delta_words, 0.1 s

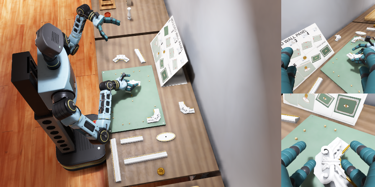R -51 1390 949, 67 54 51, 61 -1 -79, 72, tips 19 -44 131, 19 44 131, -19 30 131, -19 -30 131. L -172 1138 1170, 82 30 -49, -56 24 -79, 112, tips 19 66 131, 19 -66 131, -19 -66 131, -19 66 131. Base. Camera 1486, 1 85 53, 100 -1 0

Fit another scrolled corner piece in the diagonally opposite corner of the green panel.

R left 1 up 1 near 1 tipaway 0 open 1t500500501i500500500m500481495r500519495 L left 1 up 1 near 1 tipaway 0 B462508564
